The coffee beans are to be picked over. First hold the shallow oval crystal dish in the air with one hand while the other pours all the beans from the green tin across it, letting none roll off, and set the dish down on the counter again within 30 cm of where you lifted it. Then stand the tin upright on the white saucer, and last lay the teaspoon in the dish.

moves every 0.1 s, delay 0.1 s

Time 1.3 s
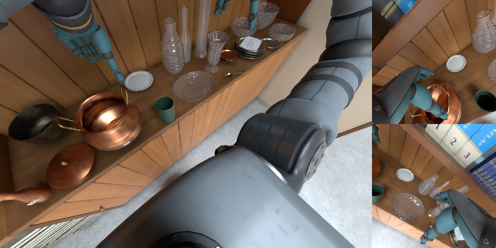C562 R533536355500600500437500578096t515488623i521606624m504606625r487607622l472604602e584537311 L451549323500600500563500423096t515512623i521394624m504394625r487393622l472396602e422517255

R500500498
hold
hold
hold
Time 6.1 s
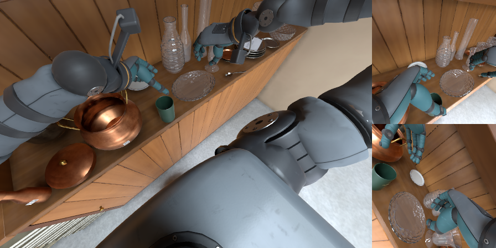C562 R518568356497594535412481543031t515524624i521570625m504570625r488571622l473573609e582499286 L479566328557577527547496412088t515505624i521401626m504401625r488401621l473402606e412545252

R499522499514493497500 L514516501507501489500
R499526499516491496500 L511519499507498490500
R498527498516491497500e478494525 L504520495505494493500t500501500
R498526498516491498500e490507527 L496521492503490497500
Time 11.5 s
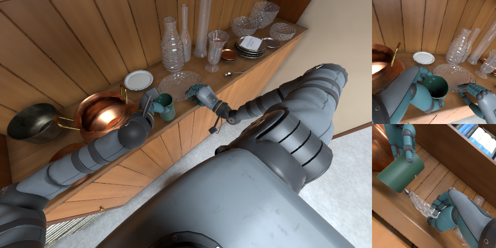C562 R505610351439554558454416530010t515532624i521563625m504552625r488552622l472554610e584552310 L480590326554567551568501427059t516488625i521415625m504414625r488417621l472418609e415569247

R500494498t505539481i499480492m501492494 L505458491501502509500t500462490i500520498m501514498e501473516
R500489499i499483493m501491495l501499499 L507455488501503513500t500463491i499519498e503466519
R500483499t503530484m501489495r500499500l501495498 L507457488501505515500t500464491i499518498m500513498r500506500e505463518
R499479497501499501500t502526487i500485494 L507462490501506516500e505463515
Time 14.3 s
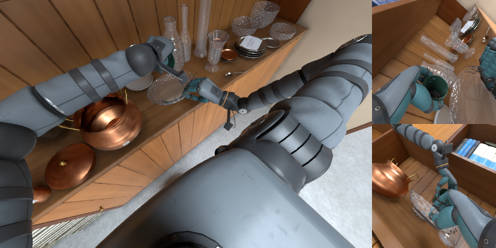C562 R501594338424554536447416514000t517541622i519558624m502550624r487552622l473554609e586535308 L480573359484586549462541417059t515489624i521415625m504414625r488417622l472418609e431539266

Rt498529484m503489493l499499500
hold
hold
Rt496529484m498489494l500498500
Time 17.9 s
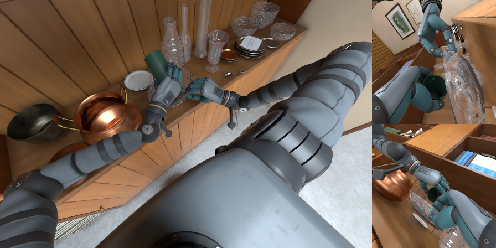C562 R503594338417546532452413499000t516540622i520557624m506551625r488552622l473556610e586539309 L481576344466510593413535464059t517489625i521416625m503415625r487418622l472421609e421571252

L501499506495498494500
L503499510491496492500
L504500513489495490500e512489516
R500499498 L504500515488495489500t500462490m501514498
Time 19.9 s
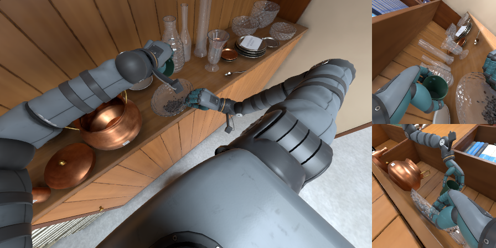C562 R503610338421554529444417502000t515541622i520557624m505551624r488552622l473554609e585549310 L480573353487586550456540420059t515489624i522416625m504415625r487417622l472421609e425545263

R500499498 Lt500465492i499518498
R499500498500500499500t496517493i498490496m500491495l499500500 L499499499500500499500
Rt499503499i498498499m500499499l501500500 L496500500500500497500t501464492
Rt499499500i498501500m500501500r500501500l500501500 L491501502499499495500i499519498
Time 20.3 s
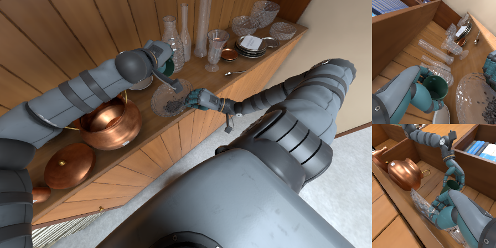C562 R502610338422555529443418502000t516540622i522558624m504552624r488552622l473554609e585549310 L479573353490586550457541419059t515489624i522416625m504415625r487417622l472421609e425545263

Rt500499500i499501500m500502500r500502500l501502500 L486503506497498492500
R500499499t499498500i500502500m500502500r500503500l500503500 L481505509496498489500
Rt499498500i500502500m500503500r500503500l500503500 L476506511496497486500
R501497498t499495500i500505500m501505500r500505500l500505500 L473507513495497484500
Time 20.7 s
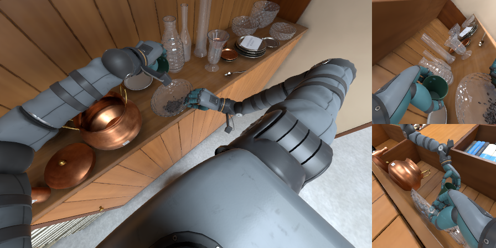C562 R502610338422555529443418502004t516538623i521560624m504554624r488555622l473557609e585549310 L472575357501590544466542416059t515489624i522416625m504415625r487417622l472421609e423548261

R504494497t499488501i500510501m500513501r500510500l500511500 L471507514495497483500
R509490496t499492501i500506500m500508500 L471507513495496483500
R513484494t499491502i500507501m500510501r500510500l500510500 L473507513495495484500
R517481497499501500500t500496501i500503500 L475507512495495484500
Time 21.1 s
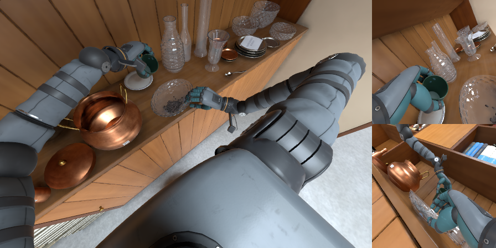C562 R506605337422555529443418502023t515528624i521568625m504564625r488565622l473567609e586542309 L460579364522590537482541411059t515489624i522416625m504415625r487417622l472421609e423551261

R521484504498503499500i500501501l499503500 L477506510495494485500e511504506
R523489514495505498500t501500500i500498500m499501500r500501500 L481505508496491486500e509501506
R526495526493508496500t500501500 L485503507497489488500e506496505
R528500536491510495500m500499500r500499500l500499500 L488503506497487489500t502463492e504495503
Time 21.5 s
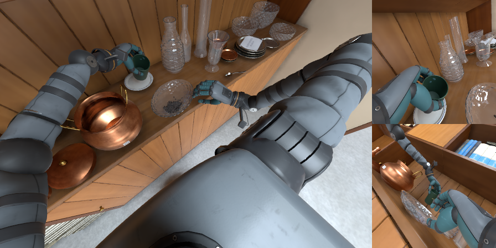C562 R517601344426560531441420512027t515526624i521568625m504568625r488569622l472570609e586534308 L452582369537586535503537407059t515489624i522416625m504415625r487417622l472421609e426552263

R529502540490511495500m500499500 L489501505497486489500e503495502
R529503542489511494500t500502500i500499500r500499500 L490502503496485489500e503497503
R529503542489512494500t500501500 L490502503496485490500e504497503
R528502539490512493500 L491501503497485490500
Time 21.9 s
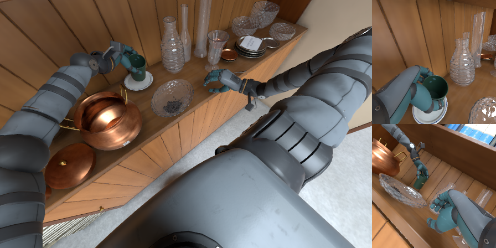C562 R530603362437571532438429535025t515527624i521567625m504567625r488568622l473570609e585532308 L447583372543581539529529409059t516489625i522416625m504415625r487417622l472421609e427551263

R527501534490512492500t500499500 L491501503497485490500
R525500529491511490500 L491502503497486490500
R523499524491511488500 L490502503496485490500
R521497519491511488500 L491502503496485489500
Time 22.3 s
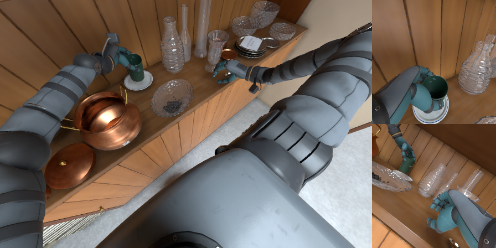C562 R542604376453584529437446555025t515527624i521567625m504567625r488568622l473570609e585529308 L443584374546577545552517417059t516489625i522416625m504415625r487417622l472421609e428549264

R521496517491510488500 L491501503497486489500
R520497516491510487500 L492502502497487491500
R520497517491510487500 L494501501497488492500
R521497517492510487500 L495500501498491494500
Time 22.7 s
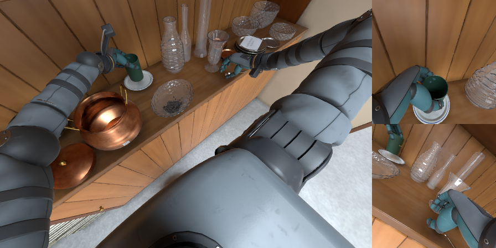C562 R552603384475594522439467572025t515527624i521567625m504567625r488568622l473570609e581522310 L440585377547572551570504429059t516489625i522416625m504415625r487417622l472421609e432549267

R522497517492510487500 L496500499499494496500
R520497516491510488500 L499500498499496497500
R518498514492509489500
R515498512493507490500 Lt502462491i498520498m500514498r501505499
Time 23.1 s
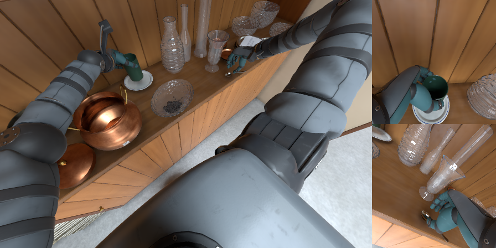C562 R562603392495599511446488583025t515527624i521567625m504567625r488568622l473570609e571518316 L438586378547571553574500433059t516489625i522416625m504415625r487417622l472421609e435549268

R510498508495505493500
R505498504498504496500
Lt502461490i499521497m501514498
R501499498
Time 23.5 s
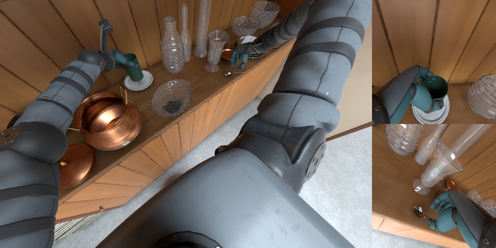C562 R565603395503600506450496587025t515527624i521567625m504567625r488568622l473570609e565518320 L438585378547571553574500433059t516489625i521416626m503415625r487418621l472421609e435549268

hold
L500499496
hold
hold
L501499495
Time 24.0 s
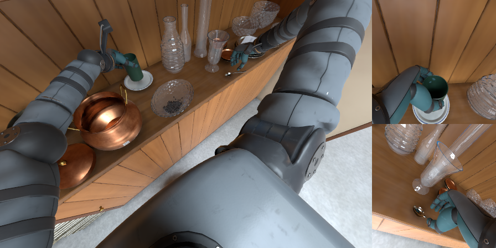C562 R566603395503600506450496587025t515527624i521567625m504567625r488568622l473570609e565518320 L438585378547571553574500433059t516489625i521416625m503415625r487418621l472421609e434549268

R500498496 L501498494t501462491
hold
hold
hold
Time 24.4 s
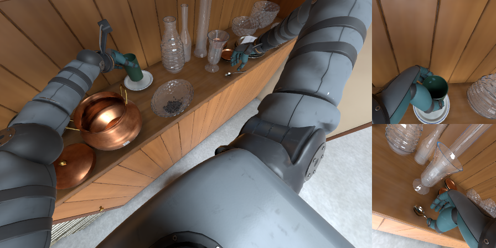C562 R566603394503600506450496587025t515527624i521567625m504567625r488568622l473570609e566517320 L438585377547571553574500433059t516489625i521416625m503415625r487418621l472421609e433549267

R500503498t500501500r500499500l500499500 L501502496t500466492i500518498m502513498r501504500
R500508498500502500500t500505499i500498499m500499499r500498500l500498500 L501506496t499472495i500515499m502511499r501503500
R500514498500504500500t500502500i500498500m500498500 L500510497t499476496i500512499m501510499
R500518499500504500500t500503500m500499500r500497500l500497500 L501513497t498479497i499510499m501509499r500502500
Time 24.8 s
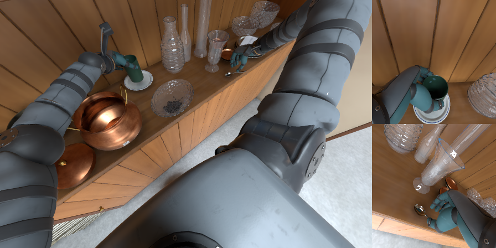C562 R566607395503600506453496588021t515529624i521565625m504566625r488566622l473568609e566520320 L438588377547571552574500433059t516489624i522416626m504415626r488417622l472421609e434550267

R501517498500503500500t500500501i500500501m500499501 L501514497t499481498i499509499m500508499
R501514498t500501500r500496500l500496500 L500512496t499486499i499507500m500506499r500501500
R500509498501501500500t500505498i500497499m500498499r500495500l500495500 L500508496t500495500i500502500m500502500
R500505498t500504500i500494500m500495500r500495500l500495500 L500505496t501500500i500499500m500499500r500499500l500499500
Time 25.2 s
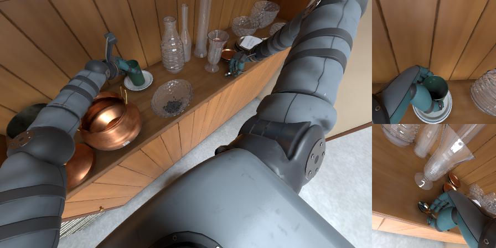C562 R566614395503600506456496590017t515532624i521564625m504565625r488561622l473563609e567524321 L438594377547571553574500433061t515491624i521415625m503414626r488417622l472421609e436553267

Rm500495500r500495500l500494500 L501502496t501500500i500498500m500498500l500498500
Ri500496500m500496500r500495500l500494500 Lt501501500i500498500m500498500r500498500l500497500
Rt500503501i500494500m500495500r500495500l500494500 Lt500502500i500498500m500497500r500497500l500497500
Rt500504500i500494500m500495500r500494500l500494500 Lt500506500i500494500m500495500r500494500l500493500
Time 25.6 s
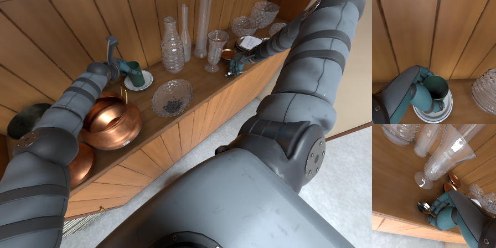C562 R566614395503600506456496590011t515533625i521559625m504560625r488556622l473557610e567525322 L438595377547571553574500433065t516493624i522413625m503412626r488415622l472418609e436554268

Rt500506500m500495500r500495500 Lt499511499i500489500m500490500r500489500l500486497
Rt500507500i500494500m500495500 Lt499504500i500496500m501496500r500496500l501494500
Rt500508500m500495500 L500496497t500505500i500494500m501494500r500494500l501494499
Rt500506498i500497499m500500499r500497500l500498500 L499492496t500503500m500496500r500496500l501497499
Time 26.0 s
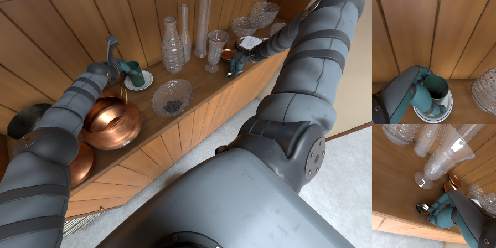C562 R566613395503600506456496590003t515535626i521553626m504554626r488551622l473553610e567525322 L438594377547571553574500433080t515500624i522406626m504405626r488407622l472408608e436554268

Rt500510496i499496498m500500499 L498484495i499497500m500497500r500495500l500495498
R500502497500500500500t500512495i499496497m500499498 L497478494m500500499e488485497
R500501497i500499499r500498499 L494473490501499502500
R499499498t501513496i500496498m500497499r501497499l500498500 L490470486502497505500i500501500m500501500l500498499
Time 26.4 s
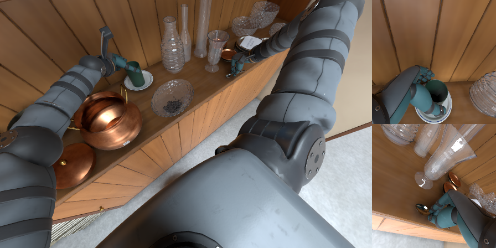C562 R566614395503600506456496590000t515539624i521552625m504554624r487549622l473551610e567525322 L436585375546571553575501434086t515503624i521402626m504403625r488403622l472403606e429547265

R499494497t501510498i500494498m500497500 L486471480502496508500
R499488497t500507498i499493498r500498499 L483475474500495509500
R500481498i499495498 L482483469497493506500
R499476498t500504499i499496499 L482494466494492503500
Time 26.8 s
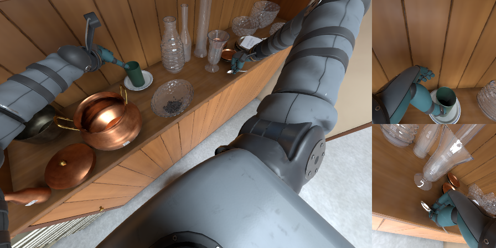C562 R566609395503600506456496590000t515542624i521551626m504551624r487548621l473549610e567521321 L429575365532576557580510441085t515503624i521403626m504403625r488403622l473403606e417539257

R499473497 L484503466492492500500
R497471496 L487508468491493497500e488493486
R490476491500498500500t501505498i500495498 L491507476492495497500
R482483486501496501500 L494505484494497498500
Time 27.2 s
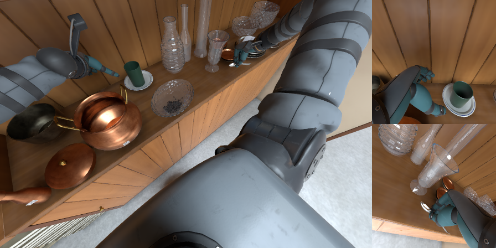C562 R564598393503600506455496589000t515542624i521552626m504551624r487548621l473549610e564512318 L422577353528581551586502449085t515503624i521403626m504403625r488403622l473403606e411535250

R473491481502494502500i500495498 L498503492
R466496477503492502500
R463498475503492502500 L500500498
R463499474503492502500
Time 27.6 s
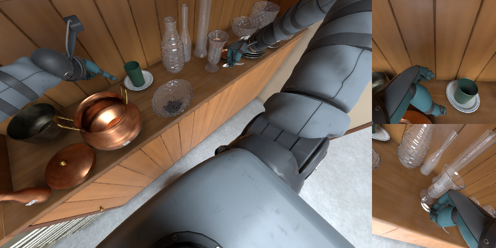C562 R550596385499599510446491584000t515542624i521551626m504551624r487548621l473549610e568506311 L422578351528583549586500450085t515503624i521403626m504403625r488403622l473403606e411535249

R463499474502492502500t501506498
R463499474502492502500t501506499
R463499475503492502500
R463498475503492502500
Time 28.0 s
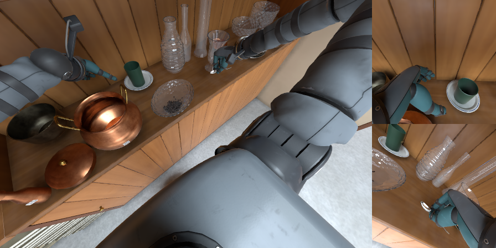C562 R533596374495599514436486576000t515542624i521551626m504551624r487548621l473549610e575507306 L422578351528583549586500450085t515503624i521403626m504403625r488403622l473403606e411535249

R463497475502492502500
R463497475502492503500 L500499498500499500500
R463496475501492503500
R463495475501493502500
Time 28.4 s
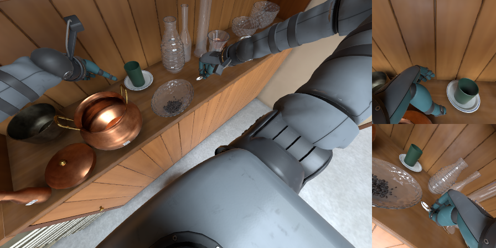C562 R516594364490598516428482567000t515542624i521551626m504551625r487548621l473549610e579511306 L422578351528583549587500450085t515503624i521403626m504403625r488403622l473403606e411535249

R463496475501493502500
R463495475502492502500
R464495475502492502500
R464496475501493503500
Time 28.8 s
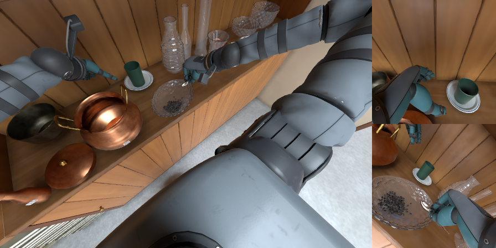C562 R500592354486597517422478558000t515542624i521551626m504551625r487548621l473549610e579516309 L422578351528583549587500450085t515503624i521403626m504403625r488403622l473403606e411535249

R465496476501493503500
R469496478502494502500
R476496483501495501500
R484497489501497501500
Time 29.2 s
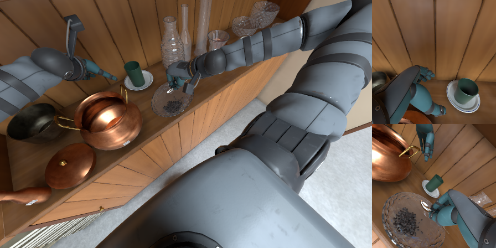C562 R486591345482597517417476551000t515542624i521551626m504551625r487548621l473549610e575522315 L422578351528583549587500450085t515503624i521403626m504403625r488403622l473403606e411535249

R492498494
R499499497500499501500
hold
hold
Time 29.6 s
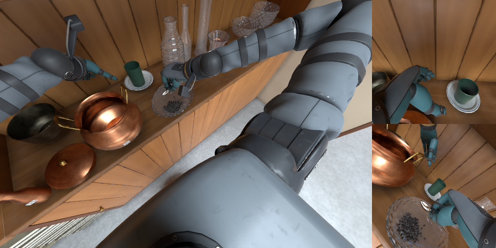C562 R484591344481597517417475549000t515542624i521551626m504551625r487548621l473549610e574522316 L422578351528583549587500450085t515503624i521403626m504403625r488403622l473403606e411535249

R500499499
hold
L500500500
L500500501
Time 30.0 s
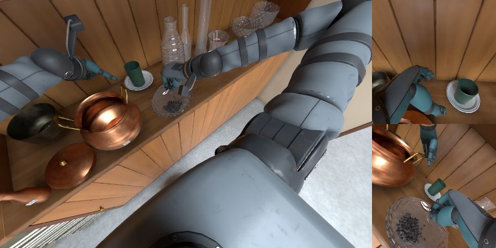C562 R484591344481597517417475549000t515542624i521551626m504551625r487548621l473549610e574522316 L422578351528583549587500450085t515503624i521403626m504403625r488403622l473403606e411535250

L500500500
hold
hold
R501503499
R501508499
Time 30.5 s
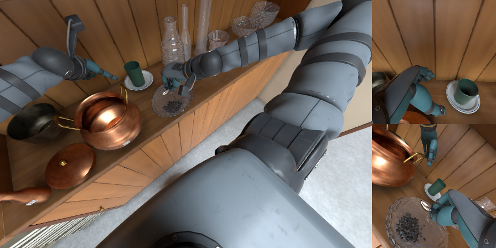C562 R484591344481597518417475549000t515542624i521551626m504551625r487548621l473549610e574523317 L422578352528583549587500450085t515503624i521403626m504403625r488403622l473403606e411535250

R500516498
R500521498
R501524499
R501524499
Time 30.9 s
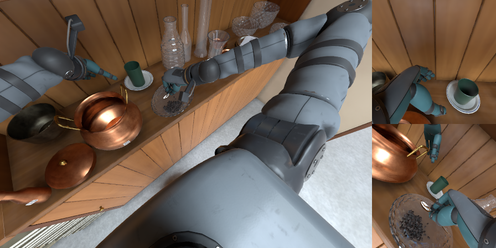C562 R484601344481597517416475549000t515542624i521551626m504551625r487548621l473549610e574530319 L422578352528583549587500450085t515503624i521403626m504403625r488403622l473403606e411535250

R501520498
R500515498t500504499i500496499
R500510499t500501500i500499500
R500506499t500499500i500500499m500501500r500501500l500501500e494499504
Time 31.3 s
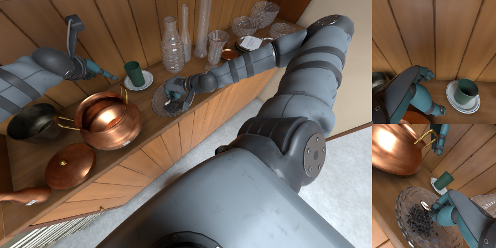C562 R484608344481597517417475549000t515542624i522552626m504551625r487548621l473549610e572534321 L422578352528583549587500450085t515503624i521403626m504403625r488403622l473403606e411535250

Rt500499500i500501500m500502500r500502500l500502500e492494504
Rt500498500i500503500m500503500r500503500l500503500
Rt500498500i500503500m500503500r500503500l500503500
hold
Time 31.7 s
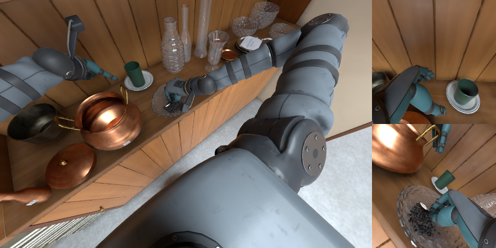C562 R484609344481597518417475549000t515540625i522554626m504553624r487550621l473551610e571533322 L422579352528583549587500450085t515503624i521403626m504403625r488403622l473403606e411536250

R501497498t500493499i500507499m500507500r500508500l500508500
R500492498t500497500i500502500m500502501r500506500l500505500
R500484498t500493500i500506500m500507501r500509500l498510500
R501476499t500497500i500502500m500503501l500506500
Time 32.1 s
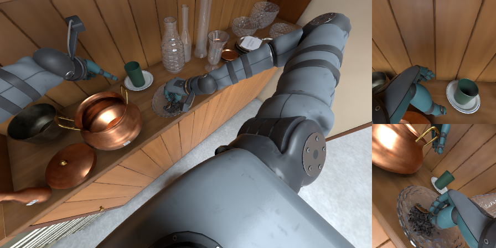C562 R484607344481597518417475549008t515535624i522559626m504558625r487557621l473558610e572531321 L422579351528583549587500450085t515503624i521403626m504403625r488403622l473403606e411536250

R502469500t500492500i500508500m500509500r500509500l500509500
R504467501t500499500i500501500m500502500r500502501l501502500e501470489
R512470505t500495500i499506500m500506500r500506500l500506500
R520472510t501499500i499501500m500501500r500501500l500501500
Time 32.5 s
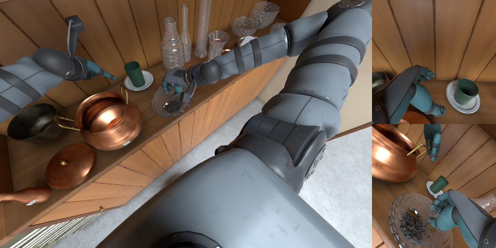C562 R486594345481597517416475549019t515530625i522563626m504564625r487564622l473565610e574520315 L422578352528583549587500450085t515503624i521403626m504403625r488403622l473403606e411535250

R527474514t500493500i500507500m500506500r500507500l500507500
R532478517t500489500i500510500m500510500r500511500l500511500
R529483515t500486500i500514500m500514500r500515500l500514500
R520488510l500511499
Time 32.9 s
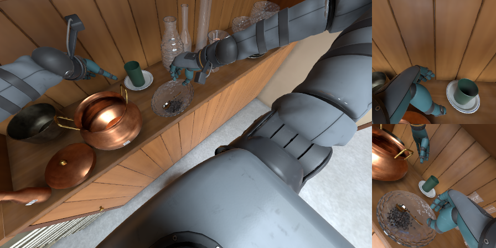C562 R499583352480596518417474549040t515519625i521574626m504575625r487575622l473577610e576505304 L422578352528583549587500450085t515503624i521403626m504403625r488403622l473403606e411535250

R510494504
R503498500
hold
hold
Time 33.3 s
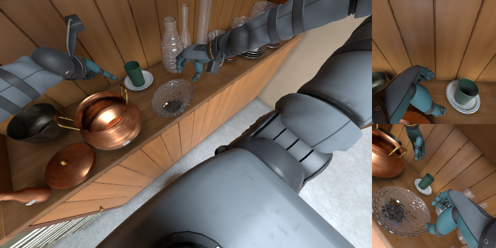C562 R502581354481597517417474549051t515514624i521580626m504580625r487581621l473583609e575503302 L422578352528583549587500450085t515503624i521403626m504403625r488403622l473403606e411535250

hold
hold
R500500498
R500501499
